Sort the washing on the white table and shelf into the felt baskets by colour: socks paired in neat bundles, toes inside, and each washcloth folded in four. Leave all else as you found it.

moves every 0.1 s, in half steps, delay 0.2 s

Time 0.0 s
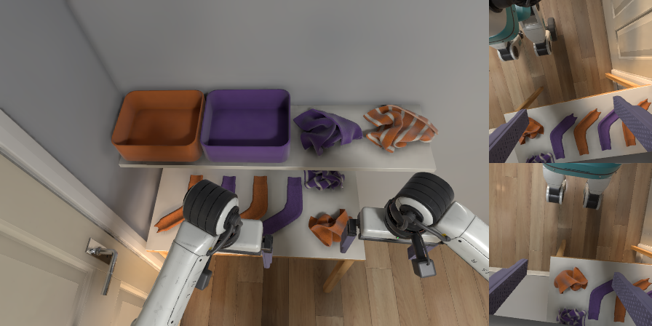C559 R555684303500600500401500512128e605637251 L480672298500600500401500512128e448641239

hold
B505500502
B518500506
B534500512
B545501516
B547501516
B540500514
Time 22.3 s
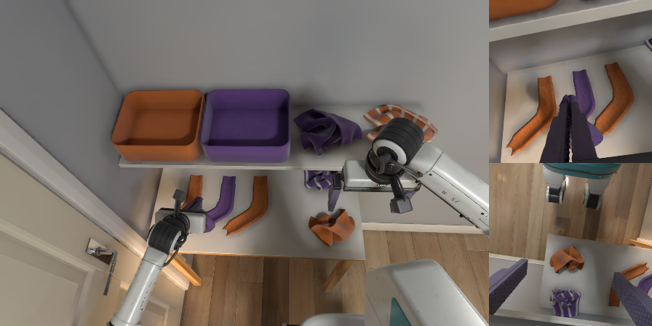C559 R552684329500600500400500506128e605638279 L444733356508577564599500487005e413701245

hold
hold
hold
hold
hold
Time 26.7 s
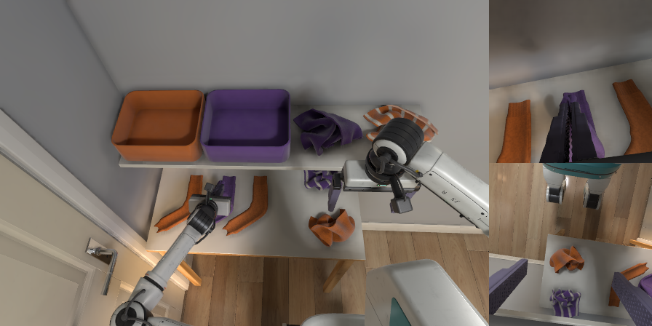C559 R552684329500600500400500506128e605638279 L456770390509567574599500487005e416715275

L507536532491500500500e519512543
L506536534490500502500
L507538532490500502500
L507534528490500502500
L502530523488498501500
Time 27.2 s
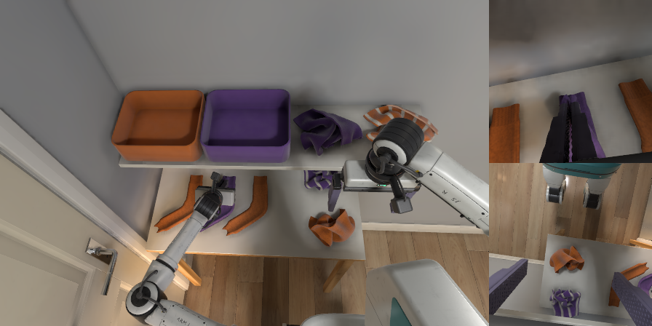C559 R552684329500600500400500506128e605637279 L458780399509573568599500487005e422720287

L502524519490498502500
L503516512493500501500
L501508507
L499502502
hold
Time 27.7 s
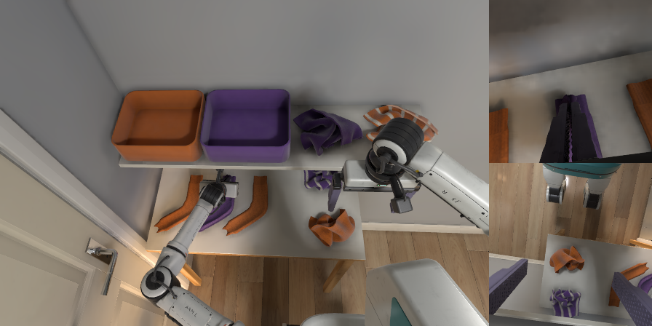C559 R552684329500600500400500506128e605637279 L459787405508579561599500488005e427723294

hold
L503500499
L504500500500500500540
L504500500500500500540
L502500501500500500540
L500500500500500500540
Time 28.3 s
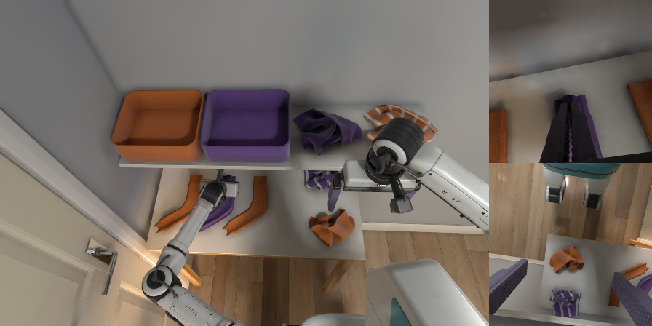C559 R552684329500600500400500506128e605637279 L459787405508579561599500487005e427723294

L500500500500500500540
L500500500500500500540
hold
hold
hold
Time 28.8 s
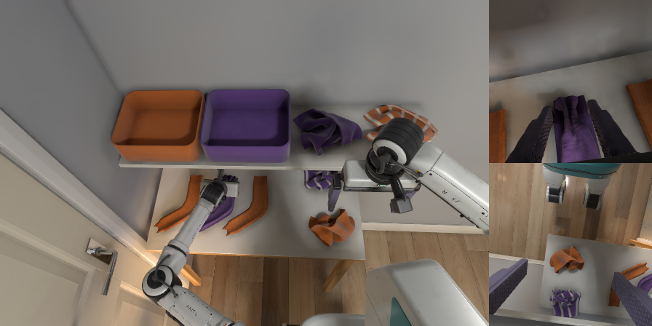C559 R552684329500600500400500506128e605637279 L460787405508579561599500487064e427723294

hold
L496486489504500500500
L493470477507500499500
L489462463510502498500
L482460454509506500503
L473466445504510500500
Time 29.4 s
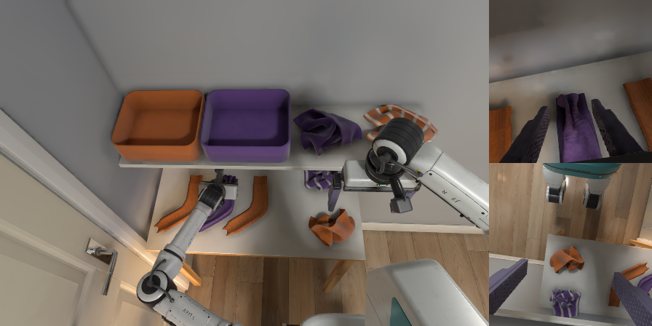C559 R552684329500600500400500506128e605637279 L458782400508576565599500487064e423720288

L469474440501514498505
L465480439499516497500
L464480441498516499500
L464478441500516500500
L465480439500514500500
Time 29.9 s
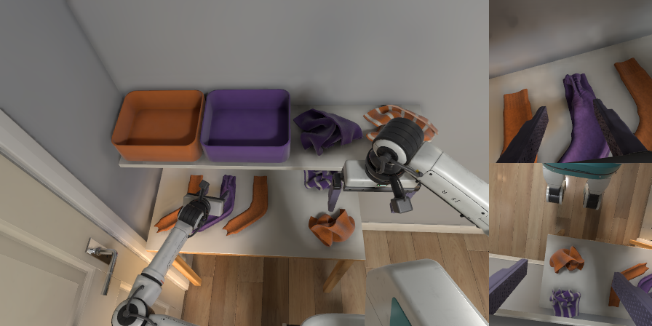C559 R552684329500600500400500506128e605637279 L449774384517574565597500475069e415712270

L460488441500510500500
L458494444
L460498450498502499500
L464500456e499486460
L472502466
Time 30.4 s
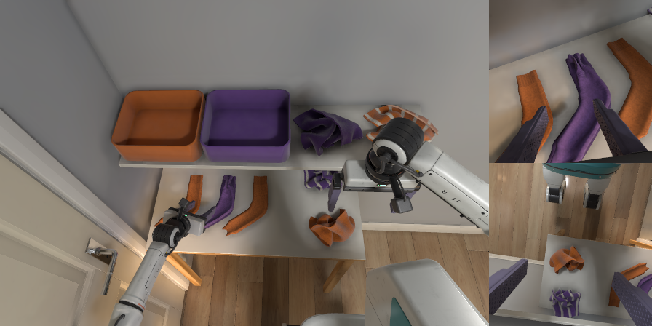C559 R552684329500600500400500506128e605637279 L438771368522574564595500467069e412702253

L481500475
L489502486
hold
hold
hold
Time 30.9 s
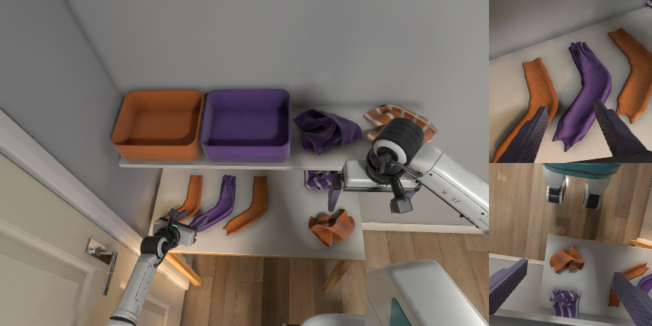C559 R552684329500600500400500506128e605638279 L434771362522574563594500467069e413701247

L497502501494496499500
L496506500487490498500
L494512499481486498500
L492512498475482497497
L491512496472480498500
L491514496474478499500
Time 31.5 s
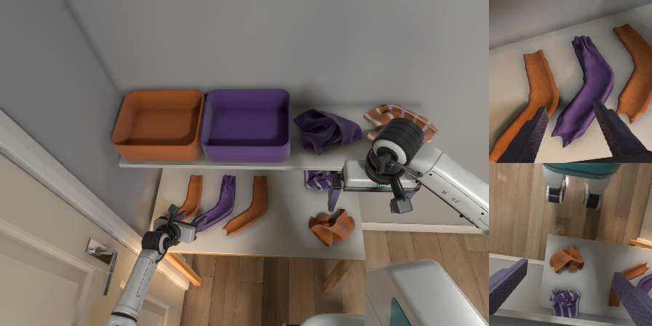C559 R552684329500600500400500506128e605638279 L433773362519581556597495475069e412703252

L492514498475480497500
L492512498475480497500
L493512497475480497500
L493512497475480497497
L493512497473480496500
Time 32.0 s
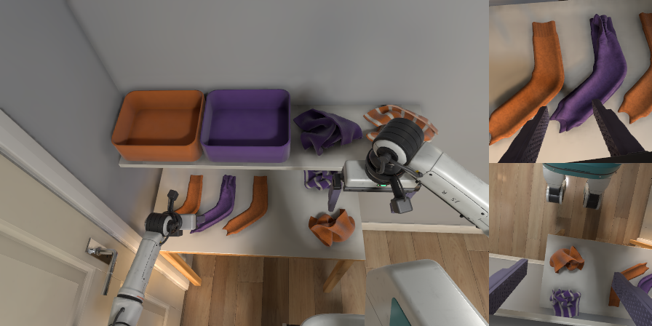C559 R552684329500600500400500506128e605638279 L430776361512592537599488497066e413708263

L493512497473480496500
L495512496475480497500
L495512496476480499495
L496516498482476500500
L499520497487472500500
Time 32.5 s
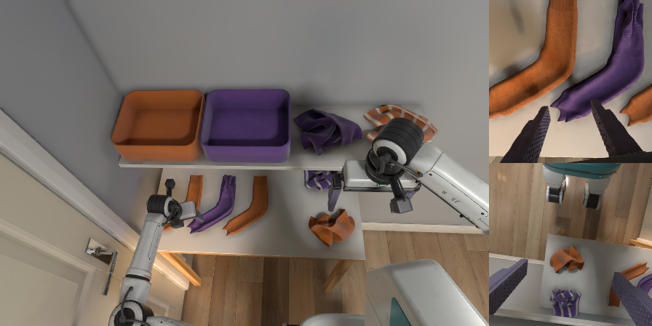C559 R552684329500600500400500506128e605638279 L429780360511598515597486520058e416713276

L498522495488472501500
L499518497491476500496
L500514500493482501500
L500510500495488502500
L500504500497494501500
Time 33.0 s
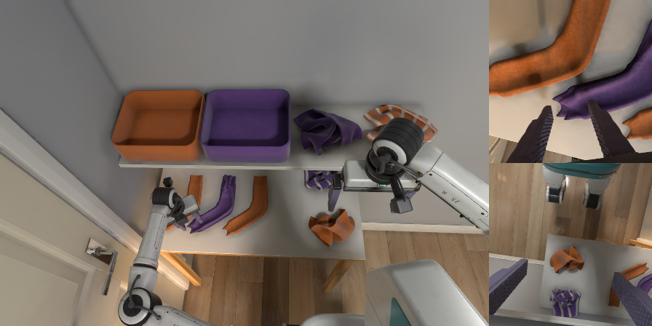C559 R552684329500600500400500506128e605638279 L428784359508600506589490544054e418715281

L500500500500498500500
L500500500
hold
L500502500
L500510500
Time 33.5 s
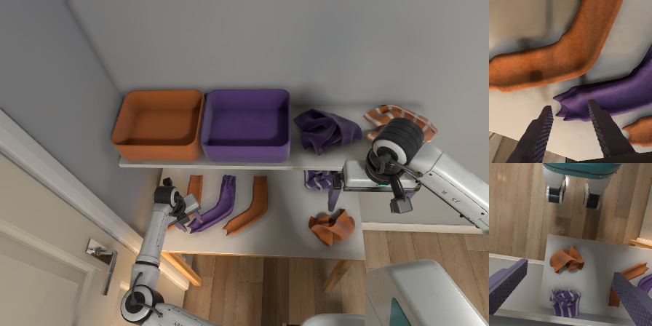C559 R552684329500600500400500506128e605638279 L428786359507600504587491548054e419715281

L500522500
L500526500
L498524499
L498516499
L500506500
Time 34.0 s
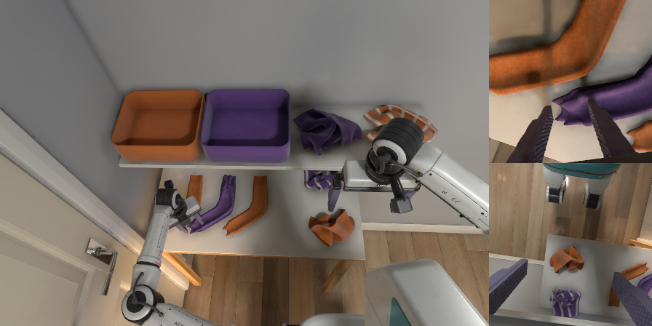C559 R552684329500600500400500506128e605638279 L428791359508600504587491548054e419717281

hold
hold
L500502500
L500504500
hold
L500506500
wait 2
L504502502500500500497
L507500503
L509500504501500498500
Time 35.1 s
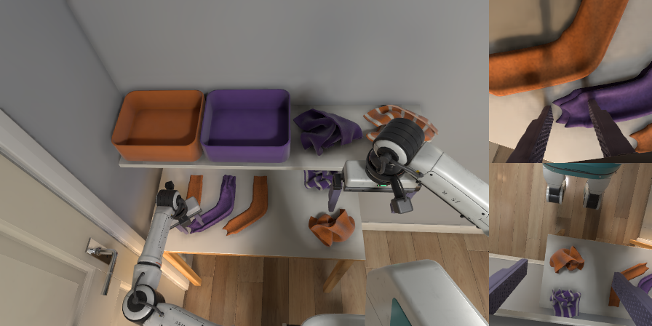C559 R552684328500600500400500506128e605638279 L428791359507600504587492548054e419717282

L509500504502500496497
L506502505502500496500
L506502505502500496497
L508502506502500496500
L511502505503500495497
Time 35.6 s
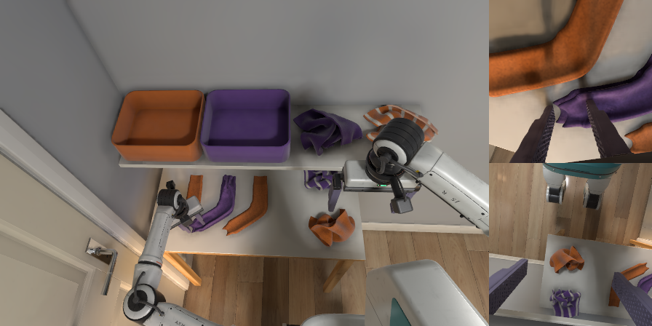C559 R552684328500600500400500506128e605638279 L430791360509599505587490548045e419717282

L511502505503500495500
L509502504503500495497
L509502504503500495500
L509502504502500496497
L507502503502502496500
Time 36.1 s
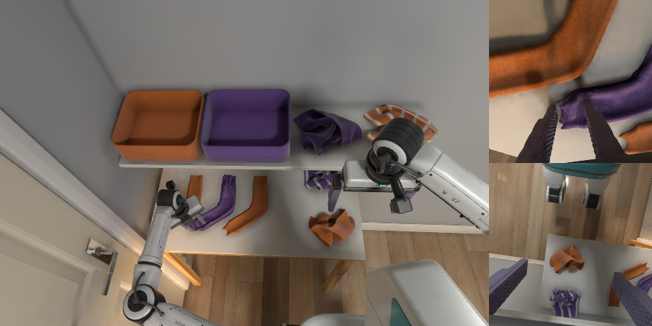C559 R552684328500600500400500506128e605638279 L432791361512599507586486548040e419717282

L504502502501502498497
L502504501501500498500
L500502500501500498497
hold
L499502502500500500497
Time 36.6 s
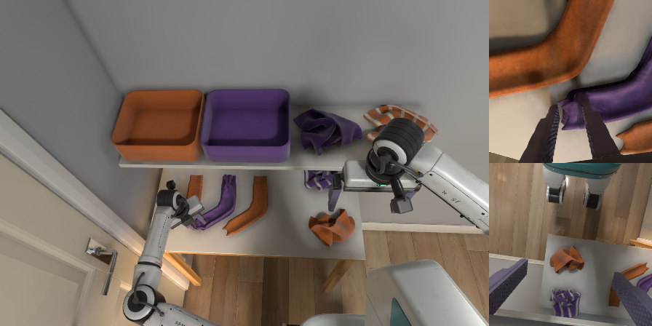C559 R552684328500600500400500506128e605638279 L432791361514599507587484548031e419717282

hold
L500502500500500500497
hold
L500500500500500500497
hold
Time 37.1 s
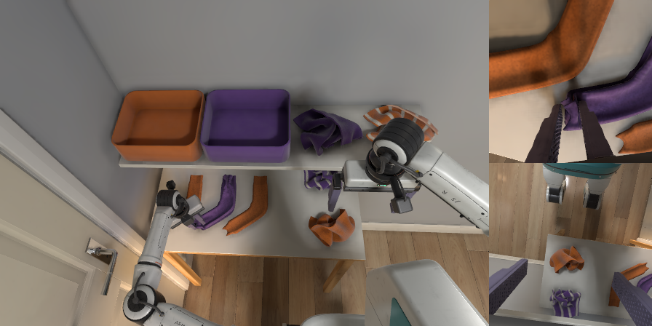C559 R552684329500600500400500506128e605638279 L432791361514599507587484548026e419717282

L500500500500500500497
hold
L500500500500500500497
hold
L498500499500500500497
